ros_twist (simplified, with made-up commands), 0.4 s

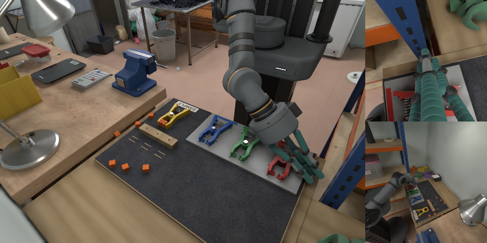R 453 304 43, 2 74 -67, 88 31 37, 16. Base. Camera 902 260 529, -59 -48 -65, -59 81 -7

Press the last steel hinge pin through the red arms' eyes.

twist: {linear: {x: 0.001, y: -0.028, z: 0.010}, angular: {x: 0.00, y: 0.00, z: 0.00}}
gripper: {position: 0.009}
cmd_vel: {linear: {x: 0.000, y: 0.000}, angular: {z: 0.000}}
